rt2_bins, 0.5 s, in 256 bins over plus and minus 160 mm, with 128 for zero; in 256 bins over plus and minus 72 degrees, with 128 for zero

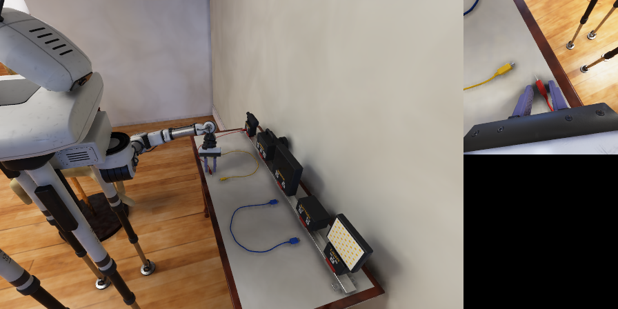R 605 176 17, -13 -48 -87, -97 26 0, 32. Base. Camera 459 -693 805, 23 75 -62, 96 -28 2

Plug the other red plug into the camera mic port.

0 128 128 128 128 128 128 255 128 128 128
